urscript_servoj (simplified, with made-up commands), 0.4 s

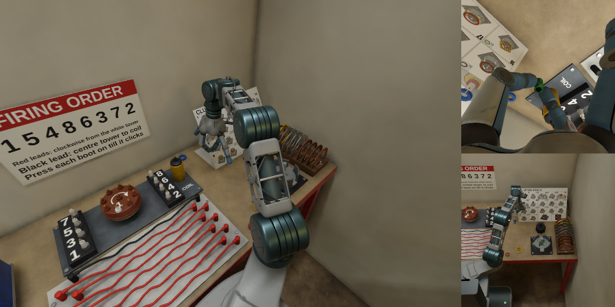R joints 68 -44 34 66 -25 77 -90, 574 -291 1022, 7 7 -99, -1 100 7, 11, tips 0 -16 157, 116 0 144, 0 14 157, -116 0 144. Torso joints 585. Base. Camera 3 106 1567, 57 -51 -64, -66 -75 0
servoj([1.1840, -0.7719, 0.5939, 1.1472, -0.4295, 1.3402, -1.5642])
rq_move(238)
set_thumb([0.000, -0.016, 0.157])
set_index([0.116, 0.000, 0.144])
set_middle([0.000, 0.014, 0.157])
set_ring([-0.116, 0.000, 0.144])
set_torso([0.585])
set_base([0.000, 0.000, 0.0000])

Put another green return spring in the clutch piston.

servoj([1.4539, -0.8892, 0.5703, 1.1904, -0.4812, 1.3655, -1.9600])
rq_move(242)
set_thumb([0.000, -0.014, 0.156])
set_index([0.116, 0.000, 0.145])
set_middle([0.000, 0.013, 0.156])
set_ring([-0.115, 0.000, 0.145])
